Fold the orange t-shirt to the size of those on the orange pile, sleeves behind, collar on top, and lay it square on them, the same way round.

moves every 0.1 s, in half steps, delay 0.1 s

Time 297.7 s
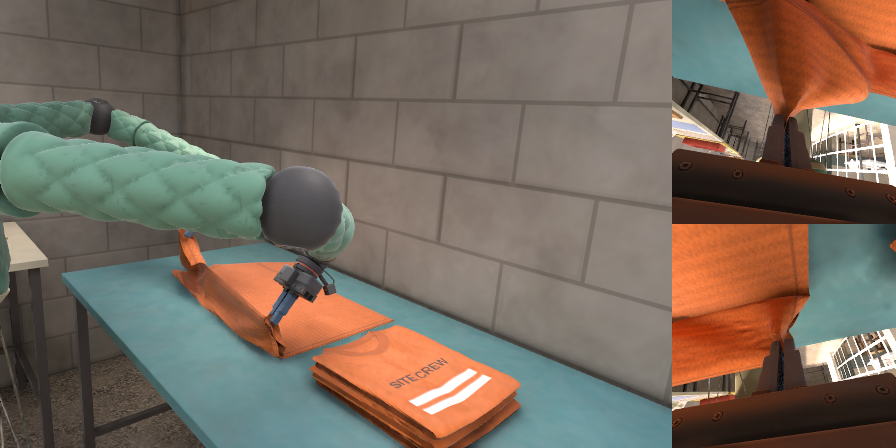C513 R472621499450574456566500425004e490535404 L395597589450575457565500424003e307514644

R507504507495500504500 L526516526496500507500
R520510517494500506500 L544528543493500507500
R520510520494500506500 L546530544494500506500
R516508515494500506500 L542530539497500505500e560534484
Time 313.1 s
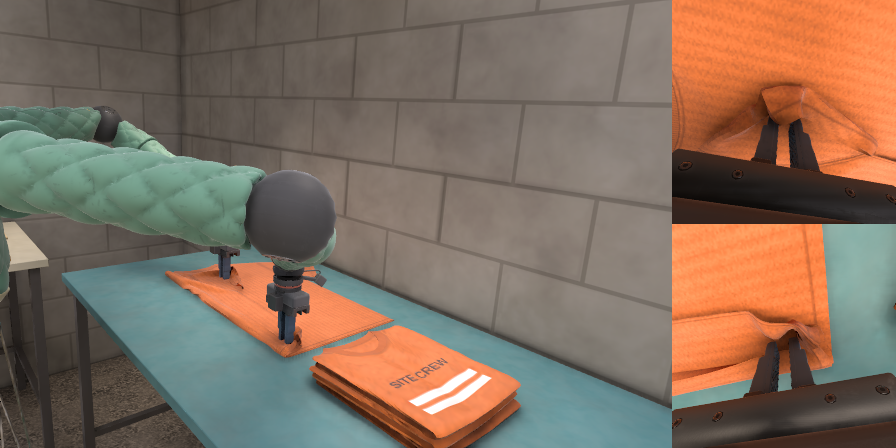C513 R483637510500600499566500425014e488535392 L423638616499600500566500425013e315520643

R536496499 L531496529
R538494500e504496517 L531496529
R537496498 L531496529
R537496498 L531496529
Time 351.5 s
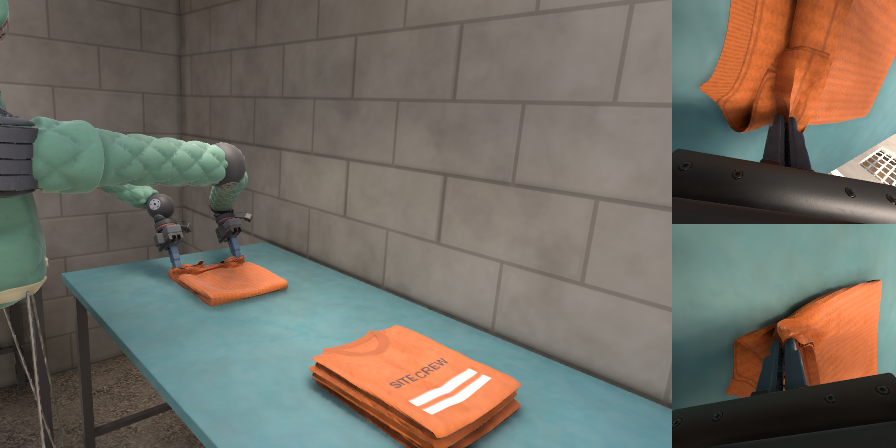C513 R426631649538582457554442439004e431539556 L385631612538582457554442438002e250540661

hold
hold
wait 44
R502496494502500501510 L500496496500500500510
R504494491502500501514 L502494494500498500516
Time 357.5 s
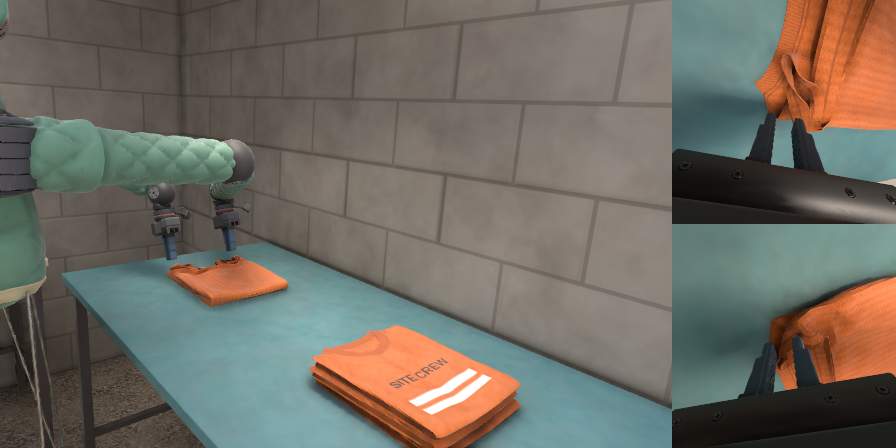C513 R418624658517597481564474427021e444534549 L376624622517597481564474428020e253530663

R516448479523500520500 L516448479523500520500
R527454465520500517510 L524454466520502517510
R536466454515500514500 L535466456515502514500
R543476447511500512503 L543476447512500510504e606484509
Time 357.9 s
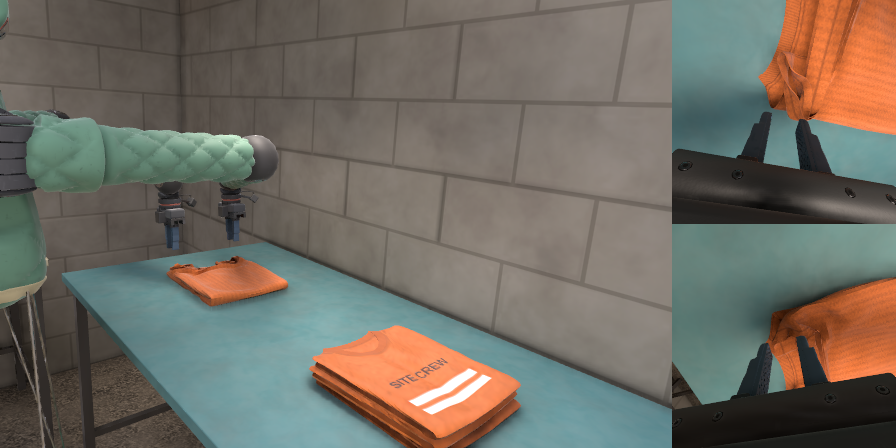C513 R422615653504600496566495425031e460531535 L380615617504600496566494425030e269524665

R547488442 L549488441e604488505
R546496444 L547496442
R528498463 L528500463
L509498487500500500500
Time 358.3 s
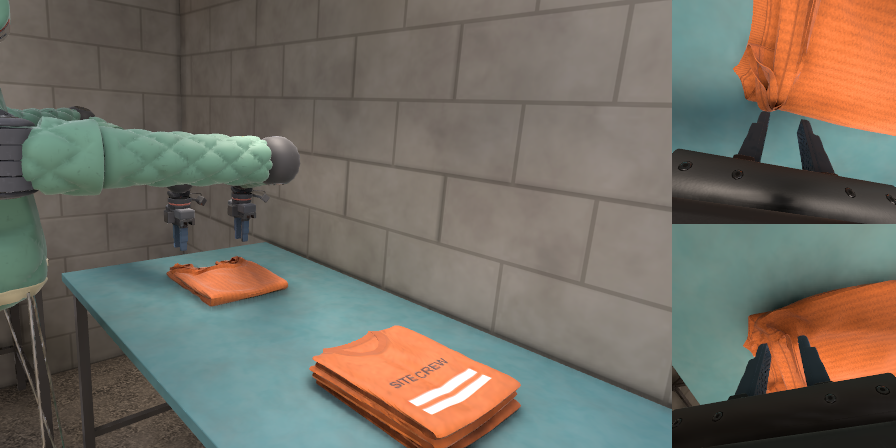C513 R431613642500600500566500425034e470531524 L390613606500600500566500425034e286522666

R497496498500500500500
L497498498
hold
hold
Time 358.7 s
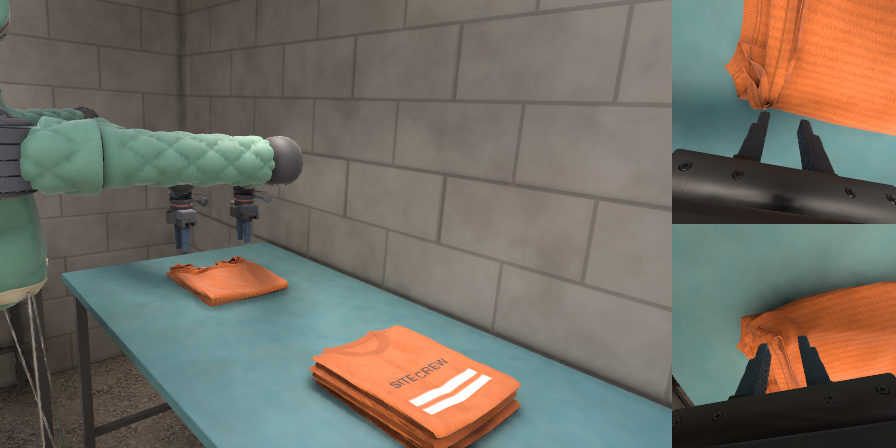C513 R431613642500600500566500425034e470531523 L390613606500600500566500425034e286522666

R503496495 L503496495
R502496494
R502496494
L499498497
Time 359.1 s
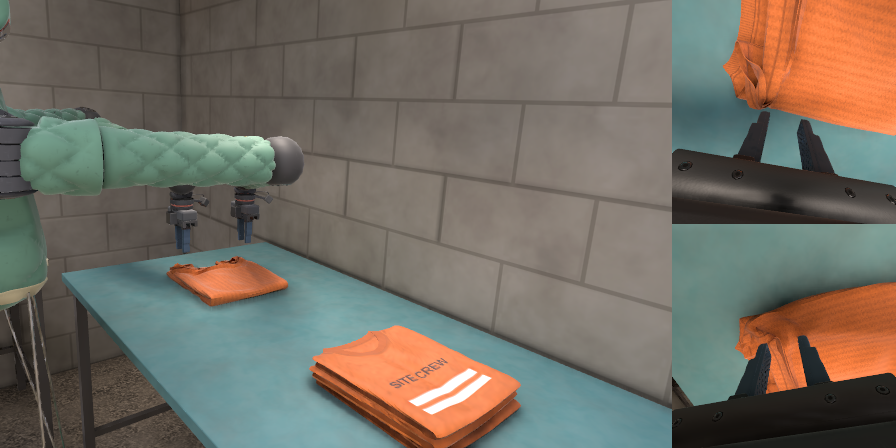C513 R432613641500600500566500425034e471531523 L391613606500600500566500425034e286522666

hold
hold
R501510484500500500495 L514510493500500500495
R505524470 L529524488
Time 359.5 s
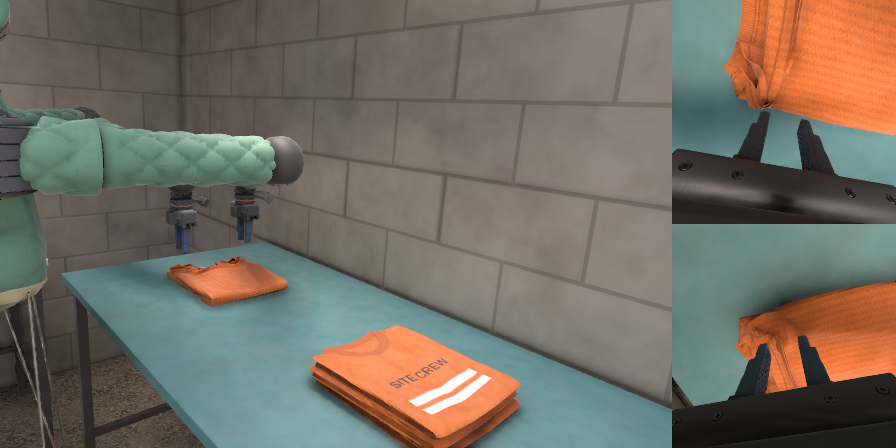C513 R432614640500600500566500425029e471531522 L392614605500600500566500425030e288523666

R508534465500500500495 L535534487501500503495
R508536469 L529536488
R501542479500502500495 L518540490500500500495
R499546487 L510544495e525524497
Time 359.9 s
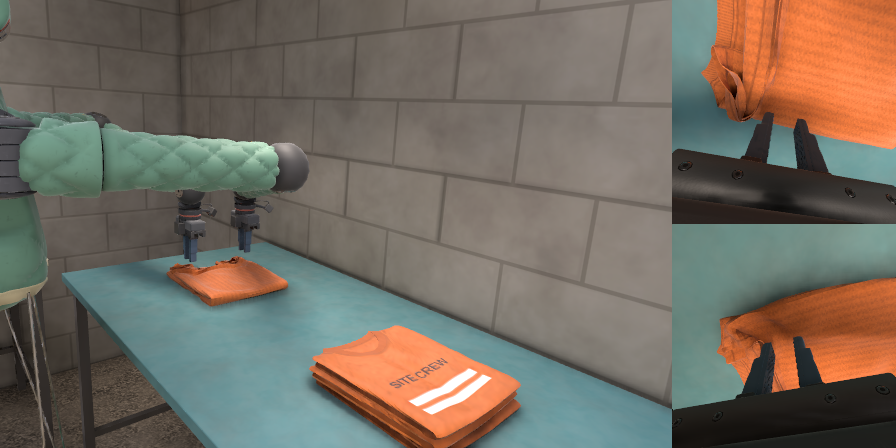C513 R434623635500600500566500425019e474535518 L398623603499600500566501425020e296527666

R497546493500500500495 L504546498501500498495
R498544499 L498546499
R490540508500500500495 L490540508500500500495
R481528519 L481528519
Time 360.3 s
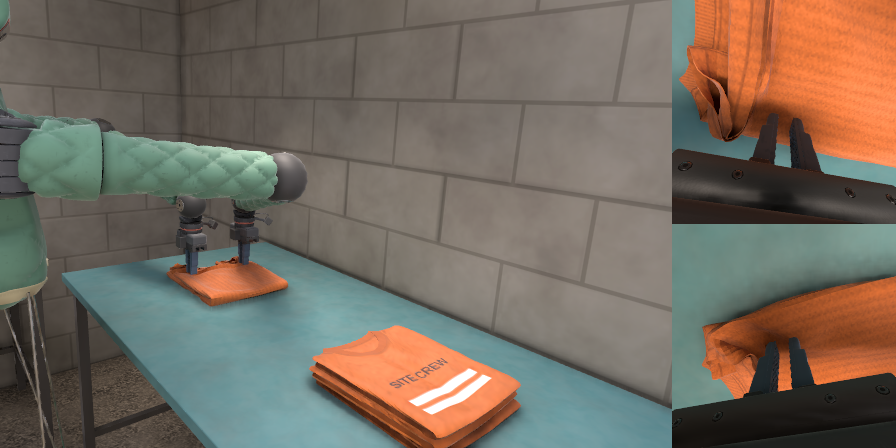C513 R433633635500600500566500425008e472541520 L398633604499600500566500425010e298532665

R470516528 L472516529
R466506535 L466506535501500498497e455502504
R463500538 L463500538e453496503
R465498537 L463500538500502500504e454500501
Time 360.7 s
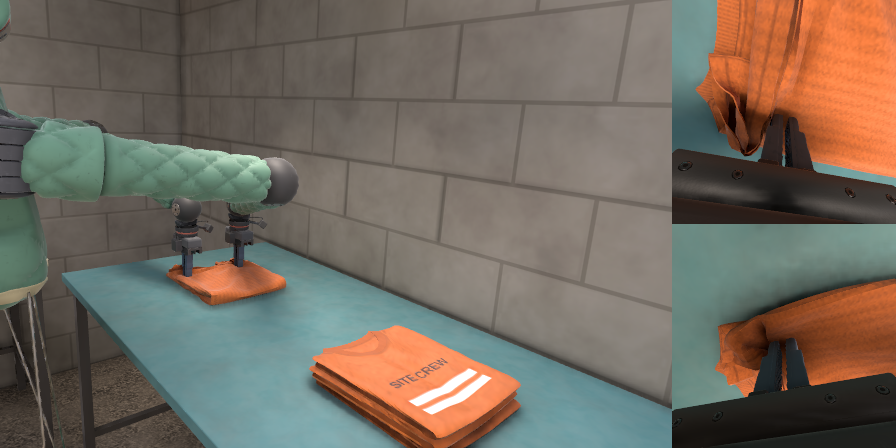C513 R426635643500600500566500424008e466543528 L391635612500600500566500425005e288532666

R465500537 L463500538e458502499
R464500538 L464500538e455498500
R465500539 L465500537
R465500539 L465500537
